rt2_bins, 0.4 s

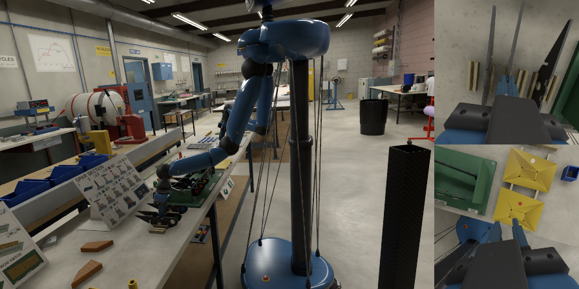R 423 -350 1003, 31 15 -94, 43 -90 0, 26. L 526 426 826, 21 0 -98, 0 -100 0, 4. Base. Camera -81 1411 1434, 28 -93 -25, -96 -27 -9

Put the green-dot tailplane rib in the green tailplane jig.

0 128 128 128 128 128 128 185 128 128 133 128 128 128 255 128 128 128
